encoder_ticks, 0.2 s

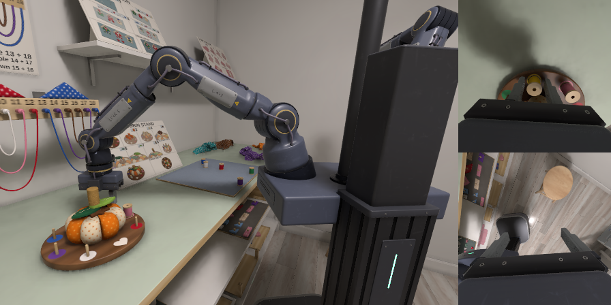R joints 9 7 -2 88 -20 82 -8, 407 -367 372, 0 0 -100, 0 -100 0, 110. L joints 99 46 19 68 -18 49 -80, 71 737 40, 0 0 -100, -3 -100 0, 40. Torso joints 577. Base. Camera -573 421 378, 97 -12 -23, -11 -99 3
2148,2129,2025,3047,1824,2978,1952,110,3175,2566,2261,2822,1838,2607,1138,40,577,0,0,2048

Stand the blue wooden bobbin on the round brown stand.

2148,2130,2025,3047,1824,2978,1952,110,3181,2517,2267,2840,1848,2633,1135,44,577,0,0,2048
